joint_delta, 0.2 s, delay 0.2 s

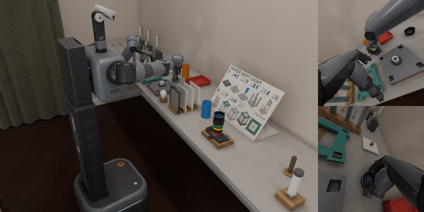R joints 81 2 -78 40 84 -42 -1, 684 173 25, 1 -1 -100, 59 81 0, 54, tips 17 11 124, 27 82 125, 6 82 125, -13 40 67. L joints 14 22 -11 143 14 -115 29, 458 207 169, 0 0 -100, -100 0 0, 96, tips 17 13 122, 29 -106 123, 6 -107 125, -18 -107 121. Torso joints 592. Base. Camera -453 -1362 902, 47 72 -51, 84 -54 0

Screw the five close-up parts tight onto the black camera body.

R499497501496501501497479t500506500i500496500m500496500r500500500 B500500500
